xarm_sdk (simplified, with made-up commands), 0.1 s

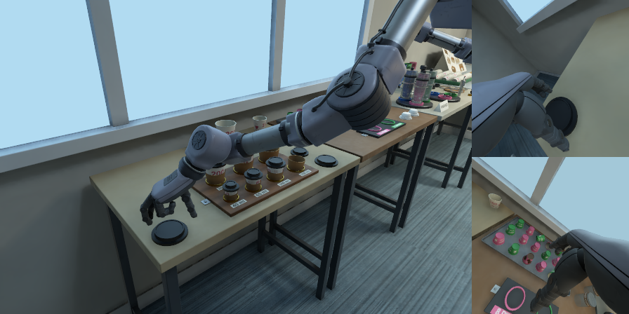R 403 -361 279, 0 0 -100, 100 0 0, 96, tips 15 -12 123, 26 105 124, 5 106 125, -16 106 122, -40 102 103. L 343 702 51, 0 -1 -100, -51 -86 1, 94, tips 15 7 124, 26 -101 125, 5 -101 125, -11 -40 66, -27 -38 59. Base. Camera -235 973 514, 69 -58 -44, -64 -77 0
right.set_servo_cartesian([403.3, -361.0, 279.0, -179.8, 0.0, 89.9])
right.set_gripper_position(850)
right.move_thumb(15.0, -12.1, 123.1)
right.move_index(25.9, 105.4, 124.4)
right.move_middle(5.0, 106.3, 125.3)
right.move_ring(-16.1, 106.2, 121.7)
right.move_little(-39.7, 102.0, 103.2)
left.set_servo_cartesian([343.4, 701.5, 51.1, 179.3, -0.3, -30.5])
left.set_gripper_position(830)
left.move_thumb(14.7, 7.4, 124.4)
left.move_index(25.5, -101.4, 125.4)
left.move_middle(5.0, -101.2, 125.4)
left.move_ring(-11.3, -39.8, 66.1)
left.move_little(-27.1, -37.8, 59.1)
base.move(0.0, 0.0, 0.0)

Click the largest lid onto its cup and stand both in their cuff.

right.set_servo_cartesian([403.4, -361.1, 279.1, -179.8, 0.0, 89.9])
left.set_servo_cartesian([343.9, 711.7, 38.1, 179.9, 0.1, -30.0])
left.move_thumb(14.8, 7.4, 124.6)
left.move_index(25.7, -101.3, 125.5)
left.move_middle(5.0, -101.8, 125.3)
left.move_ring(-11.5, -39.8, 66.2)
left.move_little(-27.4, -37.8, 59.2)
base.move(0.1, 0.0, 0.0)
